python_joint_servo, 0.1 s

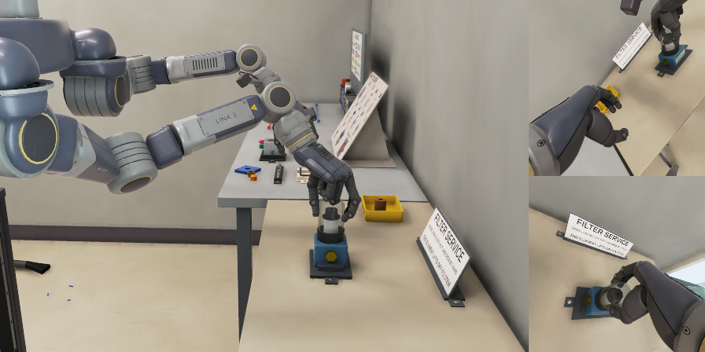R joints -69 71 56 57 -83 -81 51, 548 114 114, 1 0 -100, 87 -49 1, 40, tips 7 19 124, 26 73 125, 8 76 126, -10 43 56, -22 42 51. L joints 83 90 -82 91 102 -63 -19, 490 392 172, 0 0 -100, -91 42 0, 40, tips 15 -19 124, 24 -75 125, 6 -74 125, -10 -41 65, -22 -39 59. Torso joints 580. Base. Camera 401 -906 491, 2 96 -28, 100 -2 -1
right.servo_j([-1.200, 1.236, 0.972, 0.995, -1.447, -1.418, 0.887])
right.gripper.move(0.040)
right.move_thumb(0.007, 0.019, 0.124)
right.move_index(0.026, 0.073, 0.125)
right.move_middle(0.008, 0.076, 0.126)
right.move_ring(-0.010, 0.043, 0.056)
right.move_little(-0.022, 0.042, 0.051)
left.servo_j([1.445, 1.579, -1.430, 1.580, 1.784, -1.094, -0.338])
left.gripper.move(0.040)
left.move_thumb(0.015, -0.019, 0.124)
left.move_index(0.024, -0.075, 0.125)
left.move_middle(0.006, -0.074, 0.125)
left.move_ring(-0.010, -0.041, 0.065)
left.move_little(-0.022, -0.039, 0.059)
torso.move(0.580)
base.move(0.000, 0.000, 0.000)

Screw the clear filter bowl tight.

right.servo_j([-1.202, 1.232, 0.969, 1.005, -1.439, -1.418, 0.873])
right.gripper.move(0.026)
right.move_thumb(0.027, 0.059, 0.109)
right.move_index(0.021, 0.053, 0.119)
right.move_middle(0.006, 0.053, 0.118)
right.move_little(-0.021, 0.041, 0.052)
left.servo_j([1.448, 1.579, -1.430, 1.584, 1.783, -1.094, -0.336])
left.move_index(0.024, -0.074, 0.125)
left.move_middle(0.006, -0.075, 0.125)
left.move_little(-0.021, -0.039, 0.059)
